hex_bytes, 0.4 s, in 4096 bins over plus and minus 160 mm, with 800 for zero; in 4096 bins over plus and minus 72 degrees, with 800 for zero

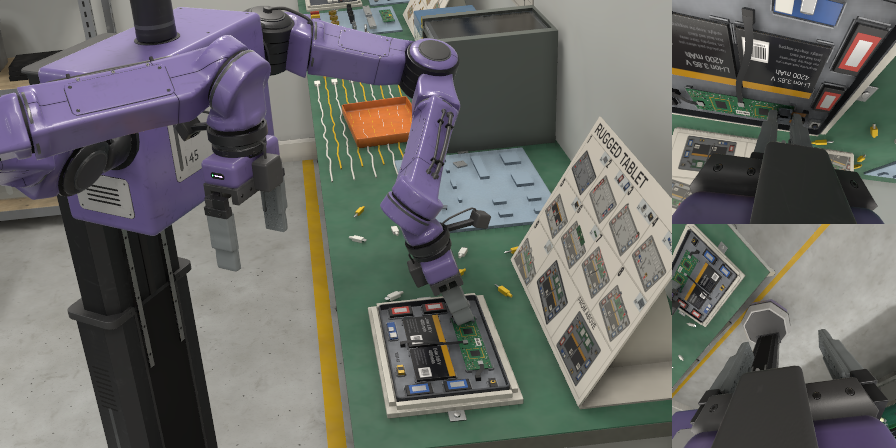R -148 549 1023, 0 100 0, -49 0 -87, 94. L 131 844 1281, 34 94 2, -6 0 100, 21. Base. Camera 882, -4 46 88, 100 8 0

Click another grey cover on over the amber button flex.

80080080080080080000082D7FD7EF7FD9D1803C78800800800
